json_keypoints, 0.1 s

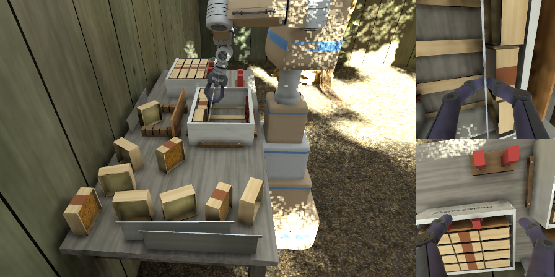R 339 -314 236, 0 0 -100, 16 99 0, 111, tips 0 -64 146, 0 64 146. L 365 66 129, 25 0 -97, 97 0 25, 0, tips 0 7 145, 0 -7 146. Base. Camera 264 1205 728, 9 -81 -58, -100 -8 -4
{"right": {"points": [338.5, -314.2, 356.2, 328.0, -378.8, 236.0, 349.4, -249.0, 236.4], "thumb": [0.0, -64.1, 146.5], "index": [0.0, 64.0, 146.3]}, "left": {"points": [334.7, 66.8, 244.8, 374.7, 66.3, 131.2, 355.4, 66.4, 126.2], "thumb": [0.0, 6.9, 145.3], "index": [0.0, -6.8, 146.0]}, "base": [0.0, 0.0, 0.000]}

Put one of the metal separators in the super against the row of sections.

{"right": {"points": [338.6, -314.6, 355.9, 328.0, -379.1, 235.8, 349.5, -249.8, 236.0], "thumb": [0.0, -64.0, 146.5], "index": [0.0, 63.7, 146.3]}, "left": {"points": [326.4, 64.5, 222.1, 375.1, 64.6, 111.9, 356.2, 64.7, 105.4], "thumb": [0.0, -7.7, 138.0], "index": [0.0, 15.0, 133.7]}, "base": [0.0, -0.1, 0.000]}
